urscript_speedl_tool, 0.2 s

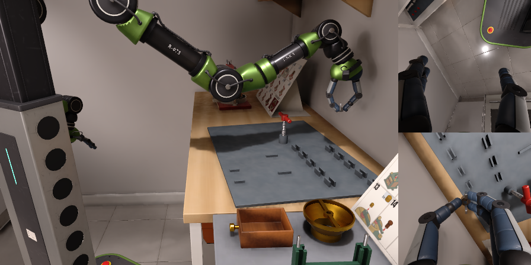R 449 285 932, 0 100 0, -94 0 34, 8, tips 0 -13 145, 12 12 147, -12 12 147. L -542 543 1180, 15 95 26, -50 30 -82, 126, tips 0 75 145, 12 -74 147, -12 -74 147. Base. Camera 1339, -1 36 93, 100 4 0

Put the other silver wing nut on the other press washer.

speedl(in_tool([0.000, 0.000, 0.000, 0.00, 0.00, 0.00]), a=5) # right
rq_move(255) # right
set_thumb([0.000, 0.000, 0.000]) # right
set_index([0.000, 0.000, 0.000]) # right
set_middle([0.000, 0.000, 0.000]) # right
speedl(in_tool([0.000, 0.000, 0.000, 0.00, 0.00, 0.00]), a=5) # left
rq_move(0) # left
set_thumb([0.000, 0.000, 0.000]) # left
set_index([0.000, 0.000, 0.000]) # left
set_middle([0.000, 0.000, 0.000]) # left
set_base([0.000, 0.000, 0.13])
